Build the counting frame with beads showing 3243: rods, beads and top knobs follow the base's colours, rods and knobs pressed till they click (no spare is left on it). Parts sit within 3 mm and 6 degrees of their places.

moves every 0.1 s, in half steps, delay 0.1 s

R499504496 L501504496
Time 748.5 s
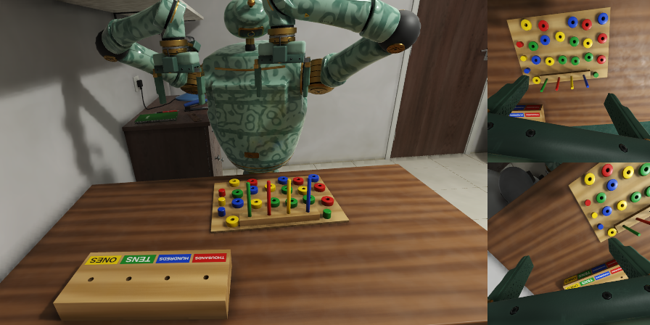C525 R454541439499600499596501472110e396503475 L523537431500600499596500473110e592505425

B500500503
B499500512
B499499523
R501500497 B499499534
B498498545
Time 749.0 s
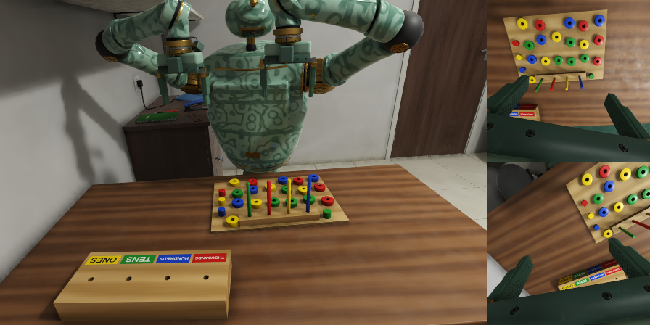C525 R461541435499600499598501480110e400504468 L531537432500600499598500480110e599505431

B497498554
L499500498 B497498562
B497498569
B496497574
B496497577
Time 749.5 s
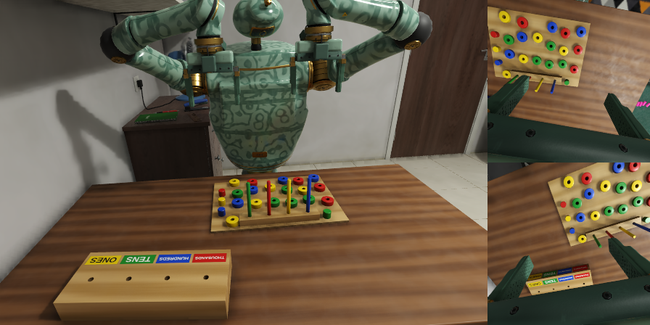C525 R484541427499600499600501503110e418503445 L553537441500600499600500503110e620505456

B497497578
B497497578
B496497576
B496497572
B497498565
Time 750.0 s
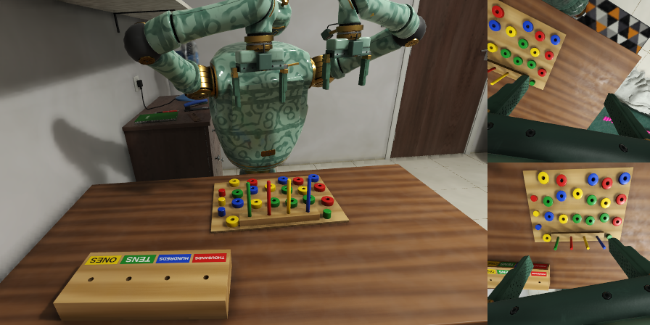C525 R516541426500600498594501533110e445503424 L578537460501600499594500534110e636505492

B498498558
B498498550
B498499541
B498499529
B499499518
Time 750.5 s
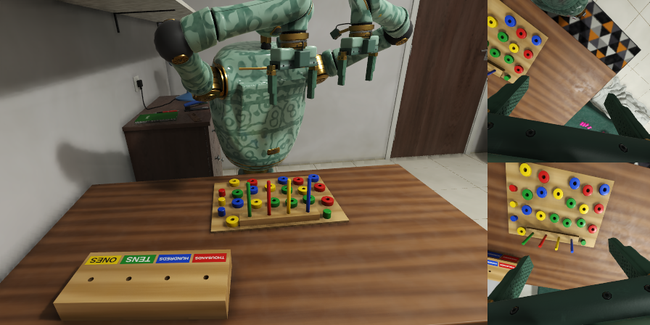C525 R532541429500600498588501547110e465503415 L588537472501600499588500547110e641505515

hold
hold
hold
hold
R495518480499506498500 L503504497
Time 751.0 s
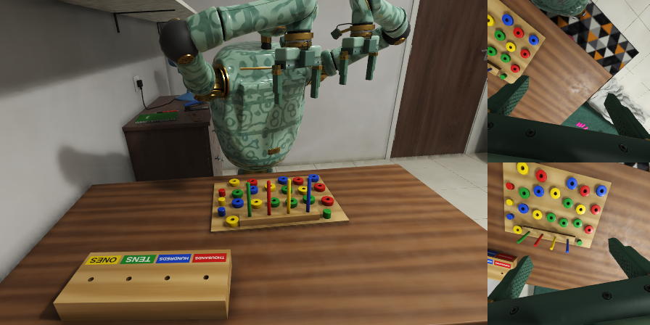C525 R533541429500600498588501548110e466503415 L588537473501600499588500548110e641505517

R490536461497518497500 L503504497
R489558451492540496500
R489572453488562496460
R491574458484574497460
R490572461483580500460
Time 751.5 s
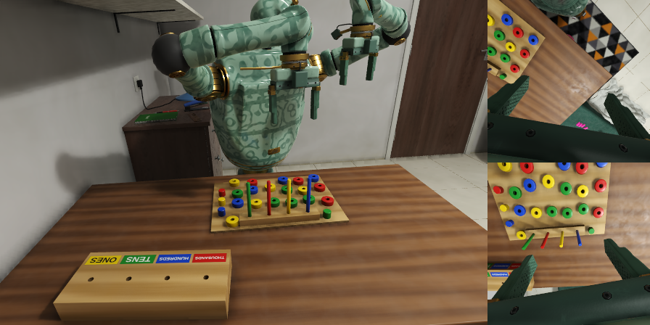C525 R529556419500599489600500507070e461513411 L588537473501600499588500548110e641505517

R490570465484580502464
R488572466484578504500
R488576462487570505500
R487576458489560506500
R490558465493536505500
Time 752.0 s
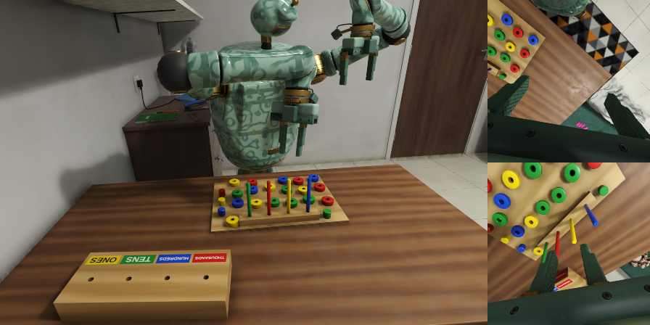C525 R525576409486597480582500442034e464522409 L588537473501600499588500548110e641505517

R493534475496514501500
R497518486e481506500
R501510491
hold
R503502497
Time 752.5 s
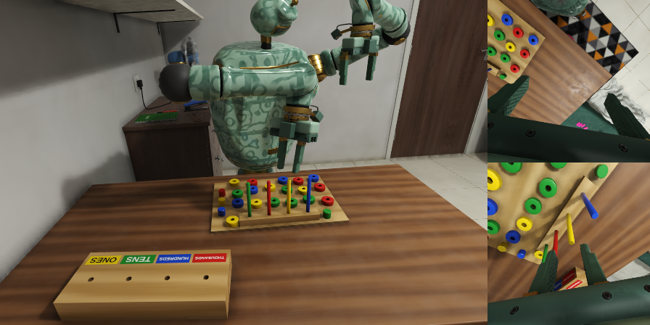C525 R524581406484596479578500438034e464525408 L588537473501600499588500548110e641505517

hold
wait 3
R505504496
R507504495
R505504496
hold
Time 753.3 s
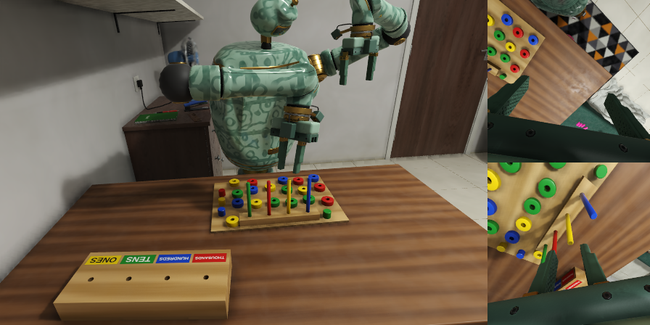C525 R524581405484596479578500438034e464525408 L588537473501600499588500548110e641505517

hold
R500518487500500500490
R497534480
R498546484
R502550493
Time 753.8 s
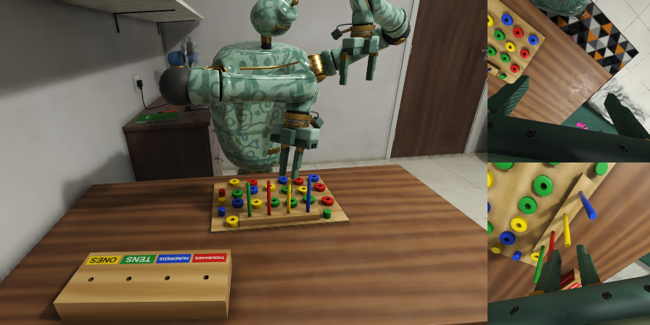C525 R523587403484596479578500438024e463529408 L588537473501600499588500548110e641505517

R504546499
R504538499
R501528497
R501516497502500499476
R503508497
